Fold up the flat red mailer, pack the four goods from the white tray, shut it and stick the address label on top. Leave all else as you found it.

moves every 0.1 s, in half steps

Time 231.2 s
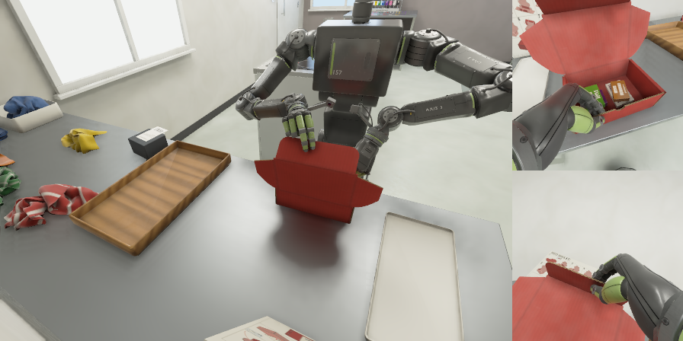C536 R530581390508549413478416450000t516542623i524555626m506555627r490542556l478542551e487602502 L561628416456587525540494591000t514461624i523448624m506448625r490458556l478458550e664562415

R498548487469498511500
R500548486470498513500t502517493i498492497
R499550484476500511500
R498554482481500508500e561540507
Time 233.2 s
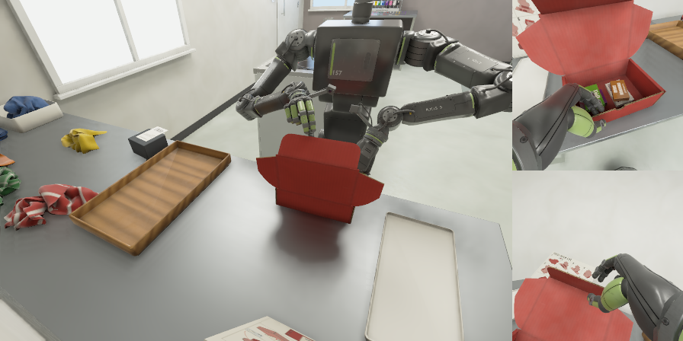C536 R532576403510555417476421444032t515523624i524570625m506571625r490540564l478539559e485602507 L561628416457587525540494591016t514469624i523439625m506437625r490458558l478459552e664562415

R444486553526508485500 L534442482501498502500t501504500i500495500r500501503l500502507e543452510
R432490560529510483500 L545426474499496503500t501505500i500494500m500495500r501502503l501502504e557440517
R431492562529510483500t500499500i500501500m500501500 L553426471498494501500t500503500m500497500r500502503l500500502
R433494555526510482500e452444550 L559428465497492502500t500503500i500497500m500497500r500501503
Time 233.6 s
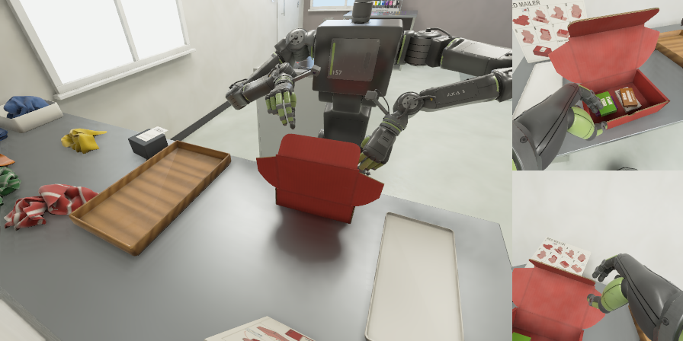C536 R518575416512570430463437431034t515523624i524571625m506571625r490540566l478539559e474592516 L570614410455586523537494593026t515474624i523433625m506432625r490461563l479462559e675551419

R435496547525510480500 L564432459496490505500t500503500i500497500m500497500
R441502530523510477500 L563436455496488508500m500498500r500499502
R449510510516508474500 L557440449497486509500t500502500m500498500
R455518494511506471500 L541450439499484513500
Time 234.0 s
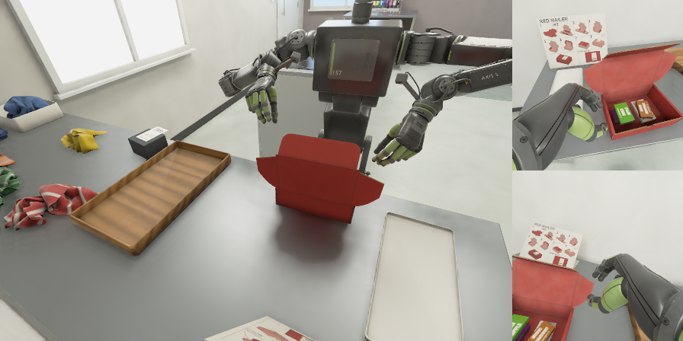C536 R506576423521578441449457425035t515522624i524572625m506572625r490540566l478539559e467584526 L584599400448584516528499596032t515476624i523430625m506430625r490460565l479461560e690546429

R458520485508506468500t500499500 L524460428501482519500t500502500i500498500m500498500
R459522479506508467500 L507468421502480525500e505500504
R463526477505508465500 L496476418505480528500t500502500m500498500e493502493
R464524476504508466500 L488482421504480527500i500499500e482510483
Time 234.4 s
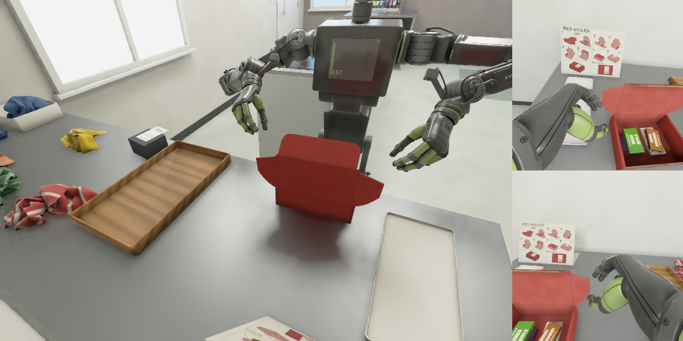C536 R497581418538573444437476426036t515521624i524572625m506572625r490540566l478539559e467584528 L585592382433573509514501599035t515478624i523428625m506428625r490460566l479461560e692547430

R465526478505508468500i500501500m500501500 L482486430502482525500e477514480
R472524476503506469500 L464492454502486521500
R480524475503506472500 L454502478502490513500
R503522472503504479500 L467504494500494507500
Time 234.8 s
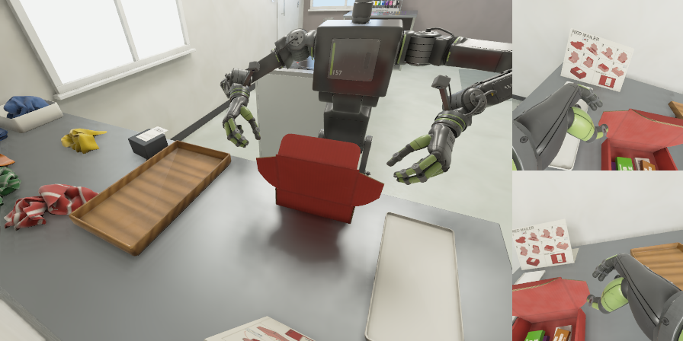C536 R491586412552564444430495429037t515521624i524573625m506573625r490540566l478539559e469587526 L578591371422562503504500600037t515479624i523427625m506427625r490460566l479461560e685550425

R523522470504502488500
R525512480501502494500 L501498502
hold
hold
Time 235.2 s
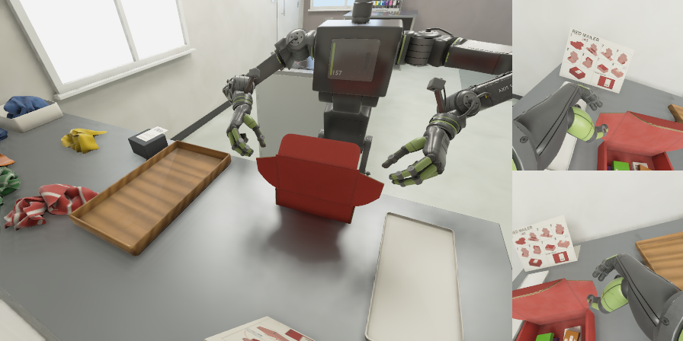C536 R495589407555561444429500430037t515521624i524573625m506573625r490540566l478539559e471591521 L576591370421561502502500600037t515479624i523427625m506427625r490460566l479461560e684551424

hold
hold
L499498503
R504504492i500499500m500499500 L494504499i500501500m500501500
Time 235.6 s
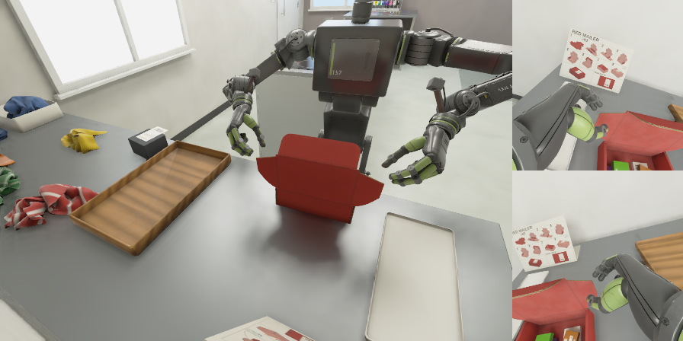C536 R495589407555562444429500430037t515521624i524573625m506573625r490540566l478539559e471591521 L576591370421562502502500600037t515479624i523427625m506427625r490460566l479461560e684551424

R513512472 L483520492
R520522462t500502500i500498500 L472530490t500497500
R527530462t501508499i499496499m500497499r500500499l501500499 L463532496t501492499i500503499m500503499r500500499l500499498
R528526474t500502500i500498500m500499500r500500501l501500500 L468524502500498500500t500498500i500501500m500501500r500500501l501500500
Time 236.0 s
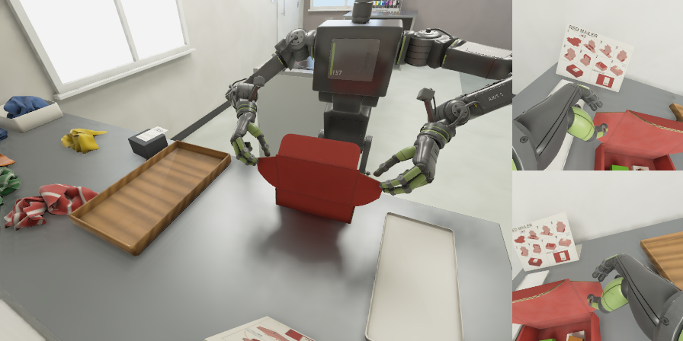C536 R499594400556562444429500430033t515523624i524571625m506572625r490540566l479539559e475594515 L570597368421562502503500600033t515476624i523429625m506428625r490460566l478461559e679555421

R515512490t500507499i500496499m500496499r500500499l500500499 L483510504t500501500
Rt499497501i500502501m500500501r500500501l500500501 Lr500500501l500500501
Ri500502500
Rt500502501i500497501m500496501 Lt500496500i500505500m500505500
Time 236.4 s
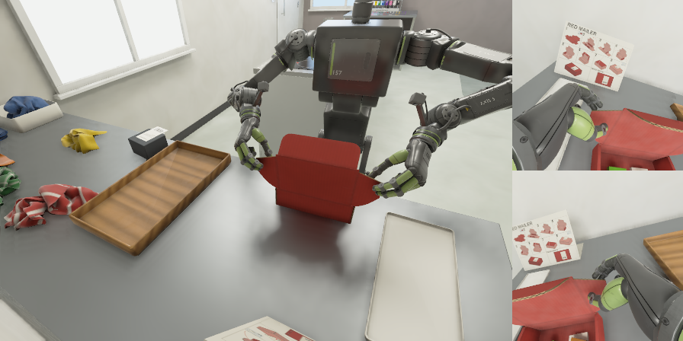C536 R501596398555561444429500430030t515525624i524570625m506570625r490540566l479539559e477596513 L568598369421562501502500600033t515477624i523429625m506429625r490460566l479461560e677557420

Ri500495500m500495500
R501498502500498500500t500506500m500494500 Li500505500
Rt500505500i500493500m500494500 Lt500496500i500505500m500505500
Rt500505500i500494500m500495500 Lt500497500i500505500m500505500
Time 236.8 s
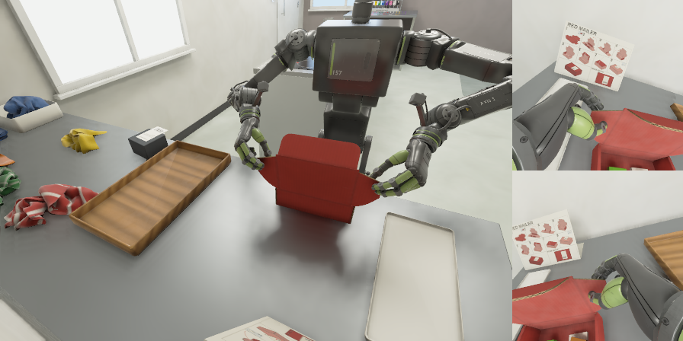C536 R501596398556561444429500429020t515530625i524565626m506564626r490540566l479539560e477595513 L568599368421562501502500600023t515472624i523435625m506434625r490460566l478461560e677557420

Rt500505500i500494500m500494500 Lt500497500i500505500
Rt500505500i500493500m500494500 Lt500497500i500505500m500505500
Rt500505500i500494500m500494500 Lt500496500i500505500m500505500
Rt500505500i500494500m500494500 Li500505500m500505500
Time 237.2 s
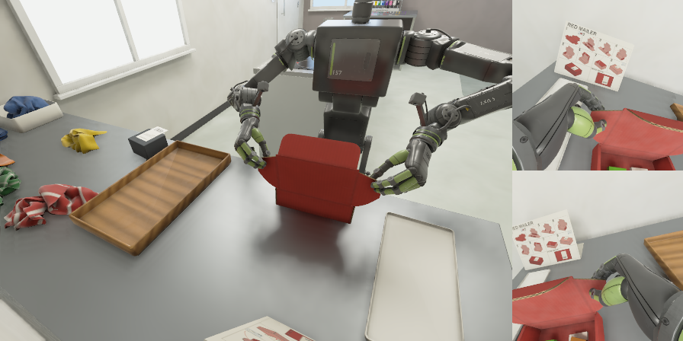C536 R501596398556561444429500429006t515536625i524556626m506557626r490540566l479539560e477595513 L568598369421562501502500600013t515468624i523441626m506440625r490460566l478461560e677557420

Rt500505500i500494500m500494500 Lt500496500i500506500m500505500
Rt500503499i500498499m500498499 Lt500496500i500506500m500505500
Rt501510496i499495497m499495496r500500498l500500499 Lt500496500i500506500m500505500
Rt502518493i498492496m499493495r500500497l500500497 Lt500496500m500505500
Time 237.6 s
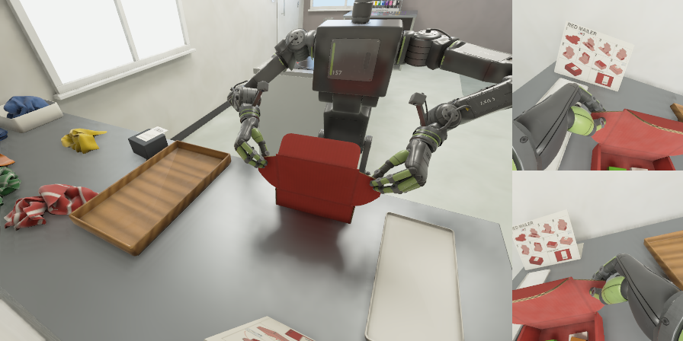C536 R501596398556561444429500429001t515537625i524552625m506554626r490540566l479539559e476595513 L568598368421562501502500600003t515464624i524447626m506446626r490460566l478461560e677556420

Rt502521492m499491495l501500497 Lt500499500i500502499m500501499
Rt502519492i498492497m499490495r500500497 Lt500493498i499505498m500503498r500500499l501500499
Rr500500497l501501498 Lt501485494i498508496m499506496r500500497l501500497
Rl501500498 L499500503t502478491i498509496m499508496
